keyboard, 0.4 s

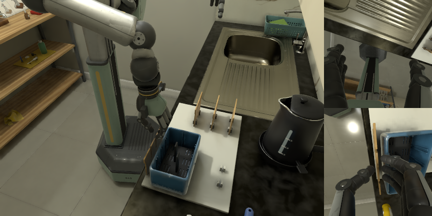R -25 557 531, 10 99 -3, 94 -10 -33, 13, tips 0 -16 145, 23 15 146, 0 15 147, -23 15 146. L 250 352 1079, 0 100 0, -7 0 -100, 126, tips 0 76 145, 23 -74 147, 0 -74 147, -23 -74 147. Base. Camera 693, 0 66 75, 100 1 0

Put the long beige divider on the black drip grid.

R> f10 w1 x1
